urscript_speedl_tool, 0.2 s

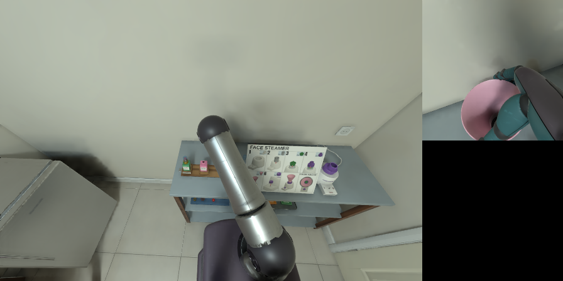R 32 771 655, -56 71 43, 61 0 79, 96, tips 15 -22 117, 21 109 123, 4 99 125, -13 98 121, -27 103 103. Base. Head 0 49. Camera 875, 0 75 66, 100 0 0

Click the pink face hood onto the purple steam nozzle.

speedl(in_tool([0.000, 0.000, 0.000, 0.00, 0.00, 0.00]), a=5)
rq_move(4)
set_thumb([0.002, 0.036, 0.016])
set_index([0.001, -0.028, 0.012])
set_middle([0.000, 0.005, 0.003])
set_ring([-0.001, 0.008, 0.000])
set_little([0.002, -0.023, 0.011])
set_base([0.000, 0.000, 0.00])
set_head([0.00, 0.00])
